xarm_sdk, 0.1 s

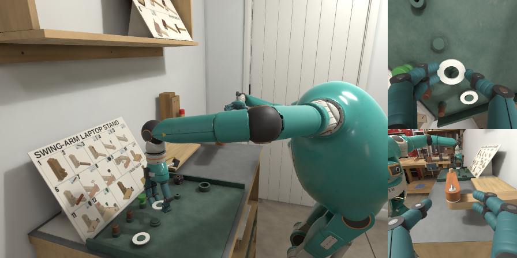R 489 -228 181, -12 98 -17, 99 12 0, 70, tips 0 -44 145, 12 42 147, -12 43 147. L 460 576 64, 0 1 -100, -92 39 0, 40, tips 0 29 145, 12 -29 147, -12 -28 147. Base. Camera 39 1124 510, 45 -85 -29, -89 -46 -3
right.set_servo_cartesian([488.6, -227.5, 180.7, -179.0, -80.5, 96.1])
right.set_gripper_position(469)
right.move_thumb(0.0, -44.1, 145.2)
right.move_index(11.5, 42.4, 146.8)
right.move_middle(-11.5, 42.8, 146.5)
left.set_servo_cartesian([460.2, 575.8, 64.2, -180.0, 0.4, -113.1])
left.set_gripper_position(272)
left.move_thumb(0.0, 28.7, 145.4)
left.move_index(11.5, -29.2, 146.5)
left.move_middle(-11.5, -28.3, 146.6)
base.move(0.0, 0.0, 0.0)

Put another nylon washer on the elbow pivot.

right.set_servo_cartesian([488.6, -227.4, 180.5, -178.9, -80.5, 95.9])
right.set_gripper_position(472)
right.move_thumb(0.0, -44.3, 145.2)
right.move_index(11.5, 42.7, 146.8)
right.move_middle(-11.5, 43.2, 146.4)
left.set_servo_cartesian([461.4, 527.7, 83.2, -180.0, 0.4, -111.1])
left.set_gripper_position(171)
left.move_thumb(0.0, 20.2, 143.5)
left.move_index(11.5, -20.7, 144.7)
left.move_middle(-11.5, -22.0, 145.5)
base.move(-0.2, -0.1, 0.0)
